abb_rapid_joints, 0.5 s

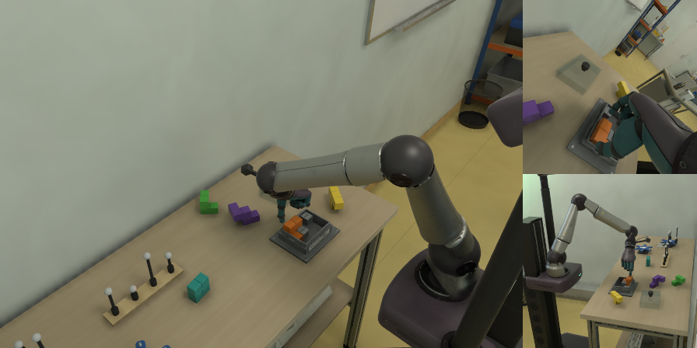R joints -55 32 -38 96 -19 68 112, 492 94 99, 0 0 -100, 12 -99 0, 39, tips 15 10 125, 15 83 126, 6 44 74, -10 40 66, -22 39 59. Torso joints 620. Base. Camera -112 839 1008, 54 -56 -63, -72 -69 -1
MoveAbsJ [-55.0,31.5,-37.7,96.4,-18.5,68.0,111.9], vmax, fine, tool0;
g_MoveTo 39.0;
Set_thumb [15.5,9.6,124.6];
Set_index [15.2,83.5,125.8];
Set_middle [6.2,43.8,74.3];
Set_ring [-10.0,40.0,66.0];
Set_little [-21.6,39.4,59.1];
Set_torso [620.1];
Set_base [0.0,0.0,0.0];

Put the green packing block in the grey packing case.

MoveAbsJ [-45.8,30.4,-29.2,93.3,-26.1,44.4,79.2], vmax, fine, tool0;
g_MoveTo 27.9;
Set_thumb [15.3,14.6,124.7];
Set_index [15.3,79.1,125.8];
Set_middle [6.2,42.8,74.3];
Set_ring [-10.0,41.0,66.0];
Set_little [-21.5,39.4,60.1];
